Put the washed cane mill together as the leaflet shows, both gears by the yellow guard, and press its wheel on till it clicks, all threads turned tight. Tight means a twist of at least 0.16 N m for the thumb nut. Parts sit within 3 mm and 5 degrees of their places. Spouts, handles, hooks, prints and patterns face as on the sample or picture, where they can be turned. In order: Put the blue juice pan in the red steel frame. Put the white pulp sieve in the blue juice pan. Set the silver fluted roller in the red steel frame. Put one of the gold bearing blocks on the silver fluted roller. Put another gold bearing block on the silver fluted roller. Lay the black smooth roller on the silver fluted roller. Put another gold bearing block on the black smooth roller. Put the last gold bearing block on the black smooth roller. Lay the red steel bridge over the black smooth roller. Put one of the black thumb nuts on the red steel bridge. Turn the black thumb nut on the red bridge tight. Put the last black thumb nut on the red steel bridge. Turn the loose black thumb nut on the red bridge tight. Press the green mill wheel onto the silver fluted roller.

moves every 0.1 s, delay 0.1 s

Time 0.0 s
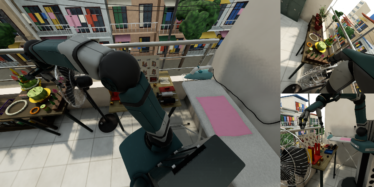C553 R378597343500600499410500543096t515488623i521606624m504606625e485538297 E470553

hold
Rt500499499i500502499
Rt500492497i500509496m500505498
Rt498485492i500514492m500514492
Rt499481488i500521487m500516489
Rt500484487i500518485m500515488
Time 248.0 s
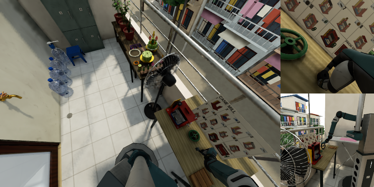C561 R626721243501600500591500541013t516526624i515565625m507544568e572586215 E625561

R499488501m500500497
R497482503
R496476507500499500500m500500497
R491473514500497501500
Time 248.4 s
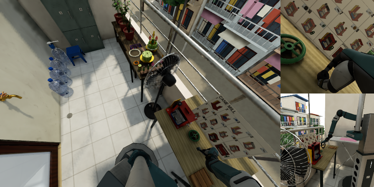C561 R625714244501600500591499541013t516526624i515565625m507544564e569579215 E625561

R487471521500495500500
R483468528500493500500i501491498m500501499
R480465534500492500500
R480464536500491500500
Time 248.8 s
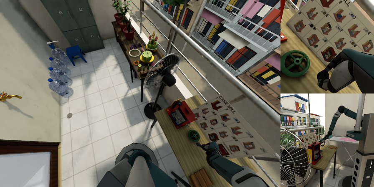C561 R618700255501600500587499550013t516526624i515565625m507545563e561568219 E625561

R480464537500491500500
R481465538500492501500
R483465540500492501500
R484464541500492500500
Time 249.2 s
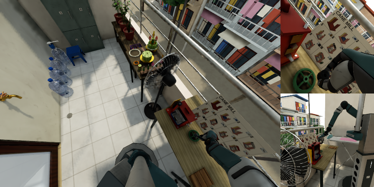C561 R610684272501600500580500560014t516527624i515565625m507545563e551558222 E625561

R484465540500492500500
R484465540500493500500
R485467540500493500500
R487472538500493500500
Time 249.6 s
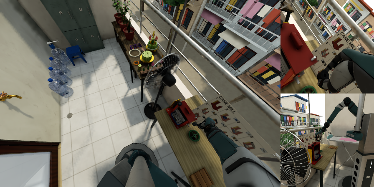C561 R604669289501600500572500569014t516527624i515565625m507545563e542552224 E625561

R489480533500495500500
R493495521501497500500
R497507509
R499507502
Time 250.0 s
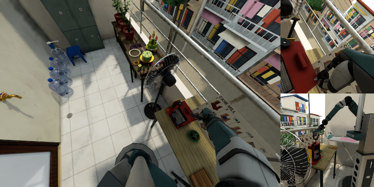C561 R601666298501600500568499573014t516527624i515565625m507545563e540553227 E625561

R499503500500500500500
hold
R500500500
hold
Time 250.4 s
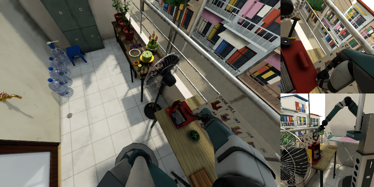C561 R601667298501600500568499573014t516527624i515565625m507545563e540553228 E625561

R500503500
R500505500
R500506500
R500507499
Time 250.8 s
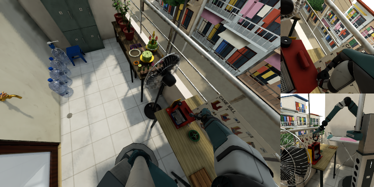C561 R601669298501600500568499573014t516527624i515565625m507545563e541554228 E625561

R500506499
R500506500
R500505500
R500503500
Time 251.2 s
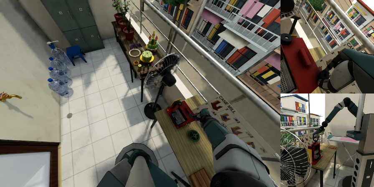C561 R601671298501600500568499573014t516526624i515565625m507545563e541556229 E625561

hold
hold
R500501500t500505499i501495499
Rt500501500i500501500
Rt500498500i500502500
Rt500497500i500503500
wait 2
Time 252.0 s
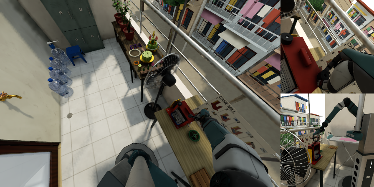C561 R601672298501600500568499573018t516524624i515567625m507545563e542556229 E625561

R499500501t500501500i500502500m500499505
R496500503500499501500t499500500i500502500m500498507
R490500503499498501500m500498507
R483499500500497500500m500500506
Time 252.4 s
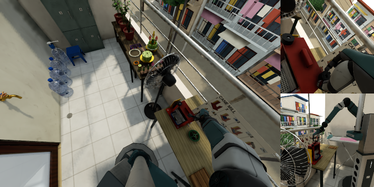C561 R599672299500600500567500574018t515523624i515570625m507543569e541556230 E625561

R489499497500499500500m500500502
R506500494500502500500m500500502
R516500488500504500500m500500502
R514500479500505500500m500501502
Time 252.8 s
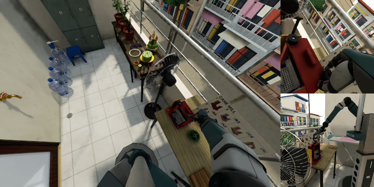C561 R599671296500600500568500573020t515523624i515573626m507543573e541555228 E625561

R513500485
R518500506i500495499
R514500518i500498500
R496501515500498500500
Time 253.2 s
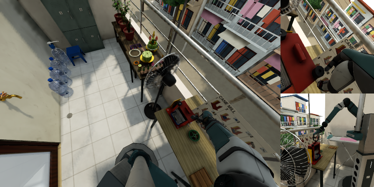C561 R605672297500600500570500571019t515523624i515570625m507543574e543557229 E625561

R484500513500496500500
R484499520500495500500t504503500
R486500515
R482500495t503507500
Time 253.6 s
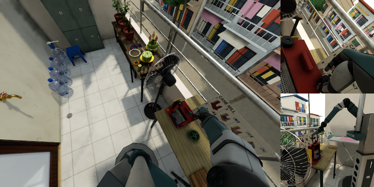C561 R599672303500600500566500575022t515520625i515570626m507543574e541558231 E625561

R487500481
R504499483500502499500t500501500
R516500485500504500500t499499500
R515501480500505501500
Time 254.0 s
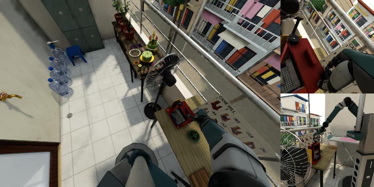C561 R599672296500600500568500573019t516524625i515573626m507544574e541555228 E625561

R514500485500504500500
R518500505i500496499
R513501518500499500500
R496501516499497500500i500500499
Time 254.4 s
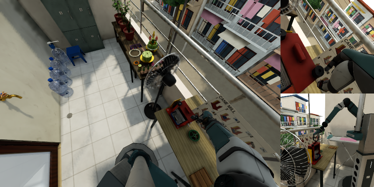C561 R605672297500600500570500571019t515523625i515569625m507544574e543557229 E625561

R484499513500496500500i500501500
R484499520501496500500t504503500
R486500515500497500500t505505500
R482500496500498500500t504507499
